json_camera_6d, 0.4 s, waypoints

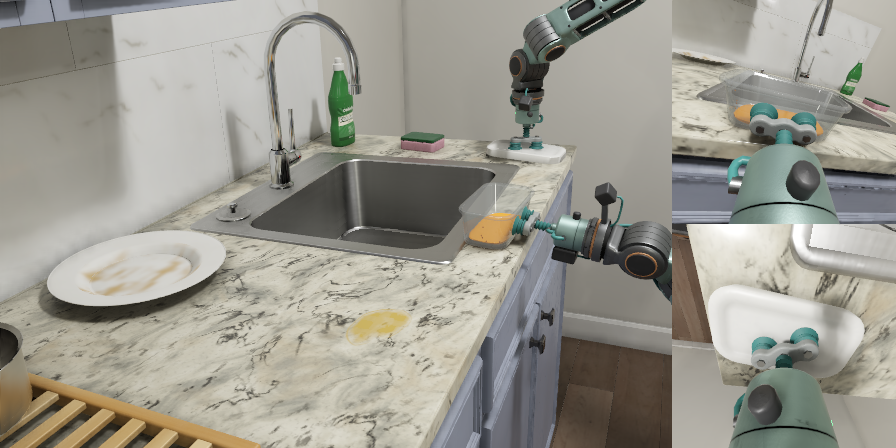R 439 -176 1469, 7 93 37, -99 4 10, 40. L 302 -5 1042, -86 -24 45, 51 -34 79, 0. Camera 1340, -7 -93 -37
{"right": {"position": [0.439, -0.176, 1.469], "rotation": [-0.075, 0.377, -0.923, -0.995, 0.039, 0.096], "gripper": 0.040}, "left": {"position": [0.302, -0.005, 1.042], "rotation": [0.032, -0.911, -0.412, 0.510, -0.339, 0.790], "gripper": 0.000}}

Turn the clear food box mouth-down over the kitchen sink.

{"right": {"position": [0.439, -0.184, 1.466], "rotation": [-0.074, 0.376, -0.924, -0.995, 0.041, 0.096], "gripper": 0.040}, "left": {"position": [0.299, -0.015, 1.039], "rotation": [0.031, -0.911, -0.412, 0.514, -0.339, 0.788], "gripper": 0.000}}
